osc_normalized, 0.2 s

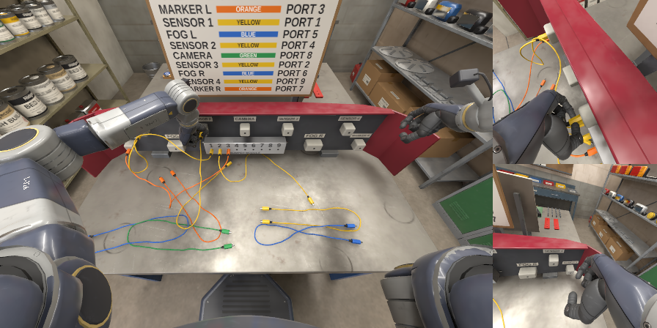R 478 -437 1101, 19 33 -93, 87 -49 0, 16, tips 17 25 106, 17 68 107, 7 44 74, -10 40 66, -21 39 59. L 603 168 965, 33 -48 -82, 1 -86 50, 1, tips 18 -35 105, 18 -58 107, 7 -45 63, -10 -43 56, -22 -42 51. Base. Head 0 52. Camera 108 -1 1435, 61 0 -79, 0 -100 0

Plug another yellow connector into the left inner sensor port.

[0.000, 0.000, 0.000, 0.000, 0.000, 0.000, 0.68, 0.000, 0.000, 0.000, 0.000, 0.000, 0.000, 0.000, 0.000, 0.000, 0.000, 0.000, 0.000, 0.000, 0.000, 0.000, -0.006, -0.002, 0.000, 0.000, 0.000, 0.000, 1.00, -0.009, 0.079, 0.050, -0.018, -0.086, 0.062, 0.000, 0.000, 0.000, 0.001, 0.000, -0.007, 0.000, 0.000, 0.000, 0.000, 0.000, 0.000, 0.000, 0.000]
